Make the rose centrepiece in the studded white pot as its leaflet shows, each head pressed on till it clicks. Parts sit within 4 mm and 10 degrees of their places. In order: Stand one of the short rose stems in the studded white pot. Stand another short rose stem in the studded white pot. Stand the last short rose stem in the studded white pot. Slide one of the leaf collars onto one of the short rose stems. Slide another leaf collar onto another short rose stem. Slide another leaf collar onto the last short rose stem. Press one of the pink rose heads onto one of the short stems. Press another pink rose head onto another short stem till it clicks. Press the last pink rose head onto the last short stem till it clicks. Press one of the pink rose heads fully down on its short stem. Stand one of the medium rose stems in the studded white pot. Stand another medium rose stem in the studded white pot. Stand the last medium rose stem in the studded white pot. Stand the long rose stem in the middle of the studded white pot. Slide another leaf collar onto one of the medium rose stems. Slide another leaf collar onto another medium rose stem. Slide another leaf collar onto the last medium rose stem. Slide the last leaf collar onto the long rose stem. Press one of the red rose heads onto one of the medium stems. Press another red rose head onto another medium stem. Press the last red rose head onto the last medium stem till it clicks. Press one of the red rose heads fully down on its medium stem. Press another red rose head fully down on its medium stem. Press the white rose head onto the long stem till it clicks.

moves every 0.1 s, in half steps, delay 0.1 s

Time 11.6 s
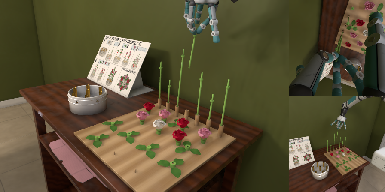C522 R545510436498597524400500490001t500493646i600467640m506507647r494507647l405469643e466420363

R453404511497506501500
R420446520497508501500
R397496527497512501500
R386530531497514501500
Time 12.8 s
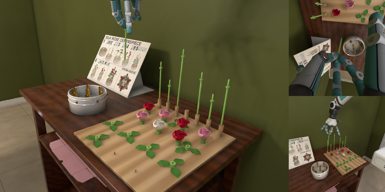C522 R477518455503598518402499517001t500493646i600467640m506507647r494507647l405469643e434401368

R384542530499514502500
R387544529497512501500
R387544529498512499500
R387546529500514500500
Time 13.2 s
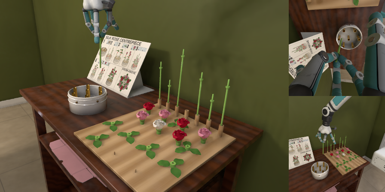C522 R455526461504599517403500526001t500493646i600467640m506507647r494507647l405469643e427402373

R390550528499514502500
R400554526499512502500
R412560523500510500500
R436556514500506500500
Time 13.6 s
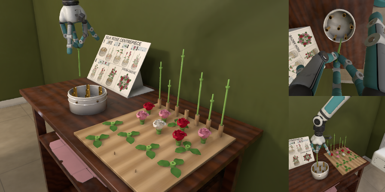C522 R432539468506599515407500536001t500493646i600467640m506507647r494507647l405469643e418407382

R463544507
R487528500502502501500
R496510498
Rt500505497i499500500m496495496r503492495
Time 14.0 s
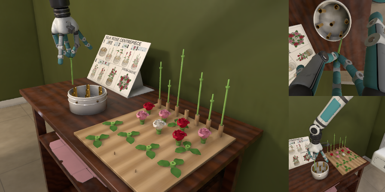C522 R424548470506599515408500538001t500493646i600467640m506507647r494507647l405469643e414413388

hold
R500498496i498501501m496495497
R501504498497500496500i496502503r504493496
R501516498495500491500i495502503
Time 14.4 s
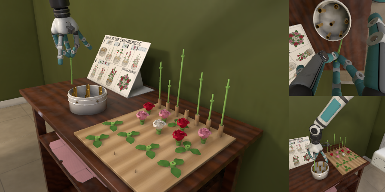C522 R424548470507599514408501538001t500492646i598468641m505507647r494507647l405469643e413414389

R500526500495500491500
R499528497496500494500i499500500
R502536496i499500500
R502550496i498501501r505493495
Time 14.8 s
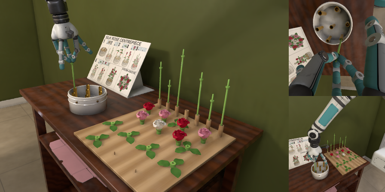C522 R425554470512599511408507538001t500492646i594470643m505507647r493507647l405469643e412418392

R500552496
R499542497i497501501
R499524497
hold
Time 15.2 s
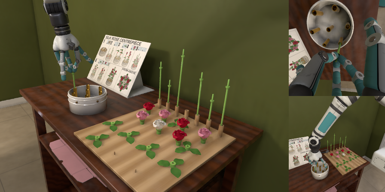C522 R425565470512599511408507538001t500492646i590471645m505507647r494507647l405469643e413425397

hold
R501498498
hold
Rt500503499m498498499r502496498l498499499
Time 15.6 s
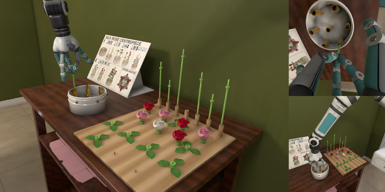C522 R425565470512599511408507538001t500492646i590471645m505507647r494507647l405469643e413425397

R500496496t500499500m500499500r501500500l499500500
Rm500501500r500501500
Rm500501499r500501499
Rt500499499m501501499r499501499
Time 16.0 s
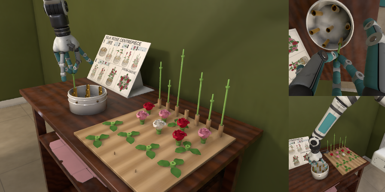C522 R425565470512599511408507538004t500491647i590471645m506508647r493508648l405469644e413425397

Rt500499500i501500499m501501500l498499499
Rt500495500i505498497m503504500r497504500l495498496
R499494497t500498500i511496494m501502500r499502500l490497493
R499476497t500495500i512496493m502504500r498504500l488496492
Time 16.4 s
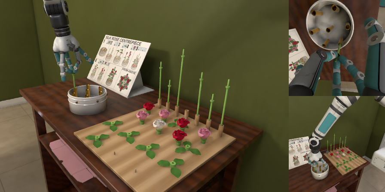C522 R425565470512599511408507538009t500488646i593470643m507510647r492510647l404469642e413425397

R504458497500502500500t500493500i514495491m504505500r497505500l489497492
R525452494501514503500t500491500i512496491m505507500r496507500l492498494
R553456490501528503500i509497493
R585460484499544502500l496498496
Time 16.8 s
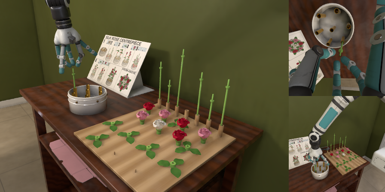C522 R429557469512599511411506545023t500480646i609465633m511516646r489516647l392465634e414421394

R605462483498556504500i503499497
R615468481498562504500i501500499
R617470482498564499500l496499496
R618472480499564497500i503499497
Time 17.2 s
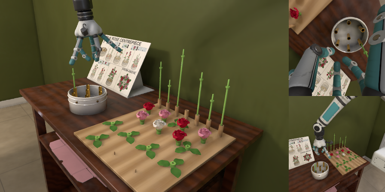C522 R455549465513599503443505582028t500478646i611464631m513518647r487518647l391464632e426418390

R618474480499564497500i503499497
R619474481499564497500l497499498
R619474481500564496500
R618478480501564494500l497499497
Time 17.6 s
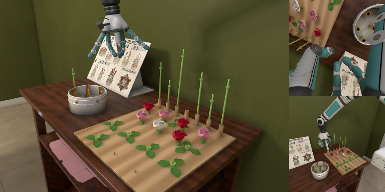C522 R479544462515599497483506598028t500478646i612464630m513518647r487518647l389464631e435421388

R618482480502562492500
R618488480502562492500
R618500480502562490500
R613524480501560489500
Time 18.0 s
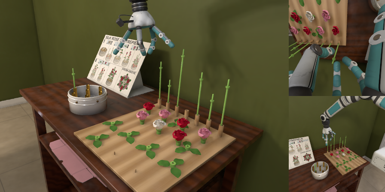C522 R505541458516598490532505595028t500478646i612464630m513518647r487518647l387463629e447428388

R603546482501556489500
R579568486502542492500
R549578490503526495500
R522566495503512495500
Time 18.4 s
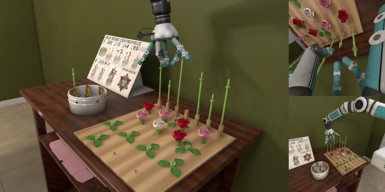C522 R526553455517597483565502576028t500478646i612464630m513518647r487518647l387463629e458448390

R506544496
R499522497501500498500
hold
hold
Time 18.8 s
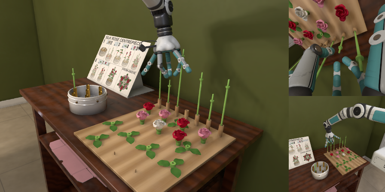C522 R527562455518597483568500574028t500478646i612464630m513518647r487518647l387463629e460458391

hold
R501512498t500501500i501500499m499498500r501498500
R503528499t500504500m497496500r503495500
R501534498m497496500
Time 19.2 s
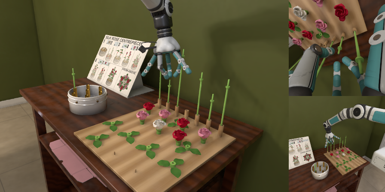C522 R528564455518597483567500574027t500479646i611464631m512517647r488517647l387463629e460460391

R501528498t500504501m497496500r503495500
R499516497t500504501m497495500r503495500
Rt500505500m497495500r504495500
Rt500506499m497495499r504495499
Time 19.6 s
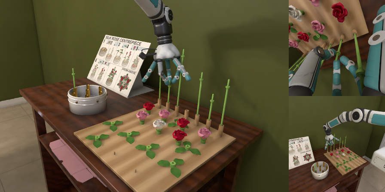C522 R528570455518597483567500574015t500484647i611464631m509512647r491511647l387463629e461466391

Rt500506499m496495499r504495499
Rt500505500m496496500r504495501
Rt500504500m496496500r504495502
Rt500501500m495495502
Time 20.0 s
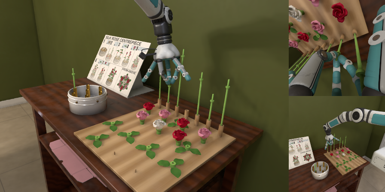C522 R528569455518597483567500574003t500490647i611464631m506508647r494507649l387463629e461466391

Rt500503498m498497498r504495495l501500501
Rt500507496i499500501m496495494r505493492l505502504
Rt500508495i495501504m496495492l506502505
R500494496t500505497i494502505m498497496r503497497l506502505
